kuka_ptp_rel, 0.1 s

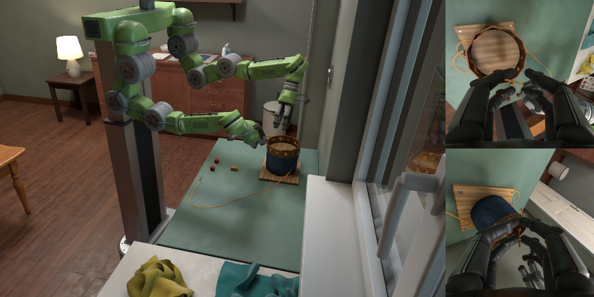R joints 1 -31 93 40 83 -102 -79, 528 -15 980, 24 77 -60, -47 63 62, 0, tips 18 -7 146, 18 6 146, -18 8 146, -18 -9 146. L joints -8 33 70 1 74 -134 150, 604 26 1033, -10 -39 -91, -3 -92 40, 14, tips 19 15 147, 18 -15 147, -18 -15 146, -18 15 146. Torso joints 707. Base. Camera 818 -1249 1638, -30 82 -49, 94 35 0

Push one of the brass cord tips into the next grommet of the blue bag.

R: PTP_REL {A1 -0.40, A2 -1.66, A3 -0.75, A4 1.57, A5 -0.53, A6 4.52, A7 -0.34}
R: GRIP(0.2)
L: PTP_REL {A1 -0.31, A2 -0.38, A3 -0.34, A4 0.33, A5 -0.58, A6 0.62, A7 -0.25}
L: GRIP(14.4)
